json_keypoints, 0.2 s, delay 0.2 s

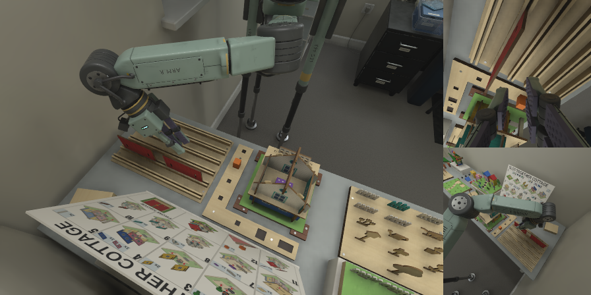R 752 -99 132, -12 45 -88, -88 -46 -12, 20. Base. Camera 1004 153 621, -50 -24 -83, -43 90 -1
{"arm": {"points": [766.3, -153.0, 238.0, 769.9, -89.6, 134.3, 734.7, -107.9, 129.5]}, "base": [0.0, 0.0, 0.000]}

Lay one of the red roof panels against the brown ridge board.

{"arm": {"points": [776.8, -229.1, 209.5, 789.3, -157.8, 111.7, 750.1, -165.3, 109.4]}, "base": [-0.1, 0.0, 0.000]}
